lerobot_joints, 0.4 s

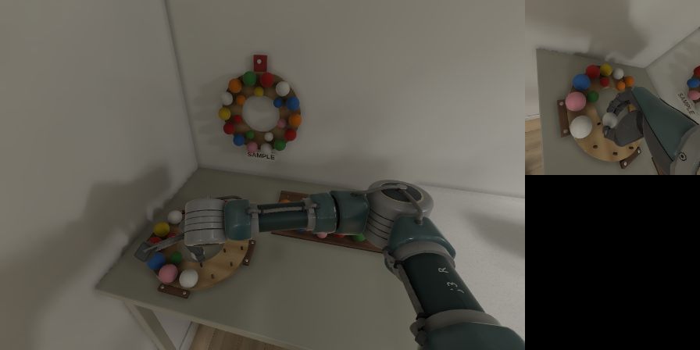R joints 83 21 -91 110 48 -74 69, 502 104 75, 0 -1 -100, 91 42 0, 25, tips 15 27 124, 23 67 125, 6 67 125, -10 42 56, -22 42 51. Torso joints 670. Base. Head -7 36. Camera 141 -13 558, 81 -10 -58, -13 -99 0
{"j1.pos": 82.6, "j2.pos": 21.4, "j3.pos": -90.6, "j4.pos": 109.7, "j5.pos": 48.0, "j6.pos": -74.1, "j7.pos": 68.5, "grip.pos": 26, "thumb_x.pos": 15.5, "thumb_y.pos": 26.9, "thumb_z.pos": 123.8, "index_x.pos": 23.4, "index_y.pos": 66.7, "index_z.pos": 124.8, "middle_x.pos": 6.4, "middle_y.pos": 66.8, "middle_z.pos": 124.8, "ring_x.pos": -9.9, "ring_y.pos": 42.0, "ring_z.pos": 56.1, "little_x.pos": -21.8, "little_y.pos": 42.0, "little_z.pos": 50.9, "t1.pos": 670.4, "forward.pos": 0.0, "left.pos": 0.0, "turn_left.pos": 0.0, "pan.pos": -7.4, "tilt.pos": 35.5}

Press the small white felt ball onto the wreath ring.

{"j1.pos": 80.4, "j2.pos": 21.5, "j3.pos": -91.8, "j4.pos": 109.1, "j5.pos": 45.3, "j6.pos": -72.8, "j7.pos": 69.0, "grip.pos": 9, "thumb_x.pos": 17.5, "thumb_y.pos": 56.9, "thumb_z.pos": 112.8, "index_x.pos": 22.4, "index_y.pos": 52.7, "index_z.pos": 120.8, "middle_x.pos": 5.3, "middle_y.pos": 51.8, "middle_z.pos": 119.4, "ring_x.pos": -10.0, "ring_y.pos": 42.6, "ring_z.pos": 56.1, "little_x.pos": -21.5, "little_y.pos": 42.0, "little_z.pos": 50.7, "t1.pos": 670.4, "forward.pos": -0.1, "left.pos": 0.1, "turn_left.pos": 0.0, "pan.pos": -7.4, "tilt.pos": 35.5}
